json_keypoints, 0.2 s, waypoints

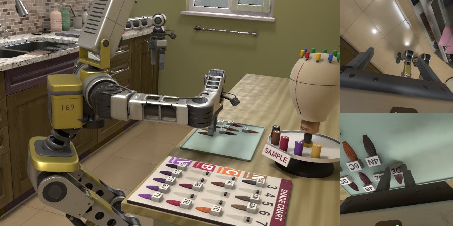R 463 -163 24, 1 1 -100, -66 -75 -1, 29. L 405 343 180, 0 0 -100, 0 -100 0, 110. Base. Camera -238 -1503 568, 35 89 -31, 94 -35 5
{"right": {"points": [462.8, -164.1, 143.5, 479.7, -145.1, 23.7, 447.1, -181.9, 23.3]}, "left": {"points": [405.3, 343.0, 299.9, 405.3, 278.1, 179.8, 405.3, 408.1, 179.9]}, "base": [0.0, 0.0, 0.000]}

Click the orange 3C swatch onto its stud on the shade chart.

{"right": {"points": [462.7, -164.6, 156.1, 470.1, -156.4, 36.2, 456.7, -171.5, 36.1]}}
